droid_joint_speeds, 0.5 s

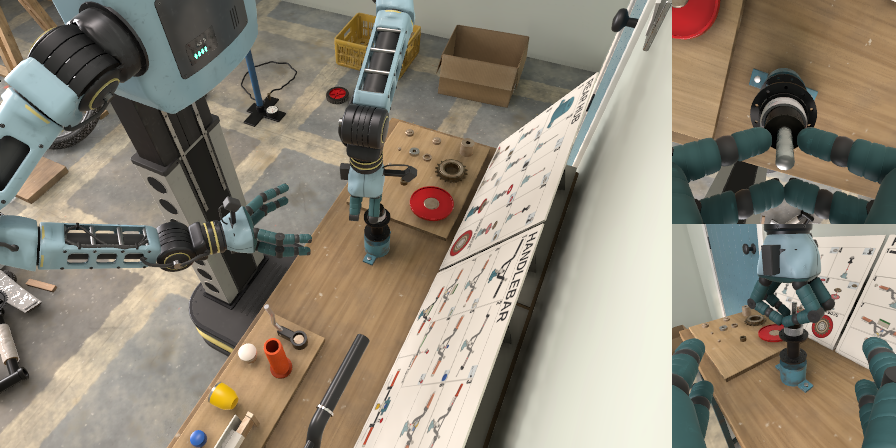R joints -39 65 -24 124 27 21 91, 319 -133 174, 63 76 -17, 77 -64 -1, 112, tips 19 -66 131, 19 66 131, -19 66 131, -19 -66 131. L joints 84 9 -111 86 -95 68 9, 423 -21 132, 1 0 -100, 33 -94 0, 15, tips 19 16 109, 19 -15 109, -19 -7 104, -19 7 105. Torso joints 819. Base. Camera 706 -572 905, -33 51 -80, 88 48 -7

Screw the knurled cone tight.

[-0.01, 0.00, 0.01, 0.01, 0.01, 0.00, 0.00, 0.00, 0.000, 0.000, 0.000, 0.000, 0.000, 0.000, 0.000, 0.000, 0.000, 0.000, 0.000, 0.000, 0.06, 0.08, -0.07, 0.04, 0.06, -0.05, -2.14, 1.00, 0.000, 0.000, 0.000, 0.000, 0.000, 0.000, 0.000, 0.000, 0.000, 0.000, 0.000, 0.000, -0.002, 0.000, 0.000, 0.000]
